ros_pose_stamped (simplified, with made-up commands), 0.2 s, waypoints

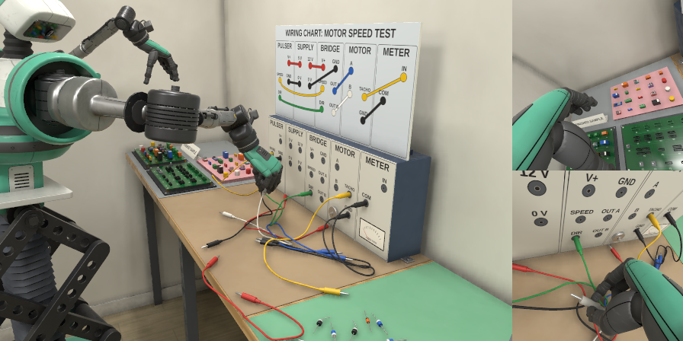R 493 -386 90, 11 27 -96, 42 -88 -20, 0, tips 15 36 123, 17 57 124, 6 45 63, -10 43 56, -22 42 51. L 512 113 353, 0 0 -100, -100 0 0, 96, tips 15 12 123, 21 -106 124, 4 -106 125, -13 -107 122, -28 -104 102. Base. Camera -320 -1164 510, 67 67 -31, 70 -71 -1
right_pose: {position: {x: 0.4932, y: -0.3863, z: 0.0899}, orientation: {x: -0.967, y: -0.208, z: -0.081, w: 0.120}}
right_gripper: {position: 0.0000}
right_thumb: {thumb_x: 0.0152, thumb_y: 0.0363, thumb_z: 0.1235}
right_index: {index_x: 0.0167, index_y: 0.0572, index_z: 0.1240}
right_middle: {middle_x: 0.0060, middle_y: 0.0447, middle_z: 0.0627}
right_ring: {ring_x: -0.0100, ring_y: 0.0433, ring_z: 0.0557}
right_little: {little_x: -0.0221, little_y: 0.0416, little_z: 0.0506}
left_pose: {position: {x: 0.5120, y: 0.1128, z: 0.3531}, orientation: {x: 0.707, y: -0.707, z: 0.002, w: 0.000}}
left_gripper: {position: 0.0960}
left_thumb: {thumb_x: 0.0151, thumb_y: 0.0120, thumb_z: 0.1231}
left_index: {index_x: 0.0211, index_y: -0.1057, index_z: 0.1242}
left_middle: {middle_x: 0.0040, middle_y: -0.1062, middle_z: 0.1253}
left_ring: {ring_x: -0.0125, ring_y: -0.1069, ring_z: 0.1216}
left_little: {little_x: -0.0281, little_y: -0.1044, little_z: 0.1022}
base: {forward: 0.0000, left: 0.0000, turn_left: 0.000}

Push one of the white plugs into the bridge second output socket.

right_pose: {position: {x: 0.4966, y: -0.4045, z: 0.0926}, orientation: {x: -0.980, y: -0.126, z: -0.093, w: 0.126}}
right_thumb: {thumb_x: 0.0162, thumb_y: 0.0474, thumb_z: 0.1198}
right_index: {index_x: 0.0180, index_y: 0.0480, index_z: 0.1210}
right_middle: {middle_x: 0.0060, middle_y: 0.0447, middle_z: 0.0626}
right_ring: {ring_x: -0.0102, ring_y: 0.0427, ring_z: 0.0562}
right_little: {little_x: -0.0218, little_y: 0.0416, little_z: 0.0506}
left_pose: {position: {x: 0.5119, y: 0.1128, z: 0.3532}, orientation: {x: 0.707, y: -0.707, z: 0.002, w: 0.000}}
base: {forward: 0.0002, left: 0.0000, turn_left: 0.000}
